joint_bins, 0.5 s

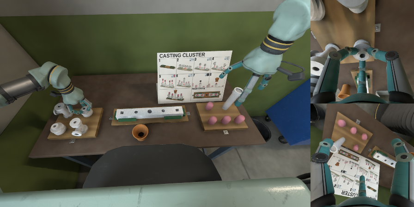R joints -24 134 20 117 -78 76 105, 400 -339 293, 0 0 -100, 0 100 0, 142, tips 0 -82 147, 71 41 147, -71 41 147. L joints 78 60 -90 97 -127 96 33, 485 372 77, 0 0 -100, 91 41 0, 28, tips 0 22 146, 18 -10 146, -19 -11 146. Torso joints 435. Base. Head -3 53. Camera 99 -3 612, 60 -3 -80, -5 -100 0

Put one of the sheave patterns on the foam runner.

128 128 128 128 128 128 128 255 128 128 128 128 128 128 128 128 128 143 128 129 137 129 146 128 22 128 127 128 128 128 128 128 128 128 128 128 128 128 128 128
